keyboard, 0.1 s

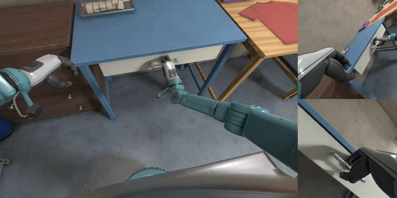R 79 559 536, -18 51 84, -10 -86 50, 18, tips 15 26 124, 21 60 124, 5 59 123. L -255 359 286, 12 93 35, -29 37 -88, 22, tips 15 -28 124, 21 -66 125, 4 -65 125. Base. Head -12 60. Camera 1255, 0 87 50, 100 0 0

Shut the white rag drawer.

R> r1 s1 z25 thumb 0 2 0 index 0 4 0 middle 0 4 0
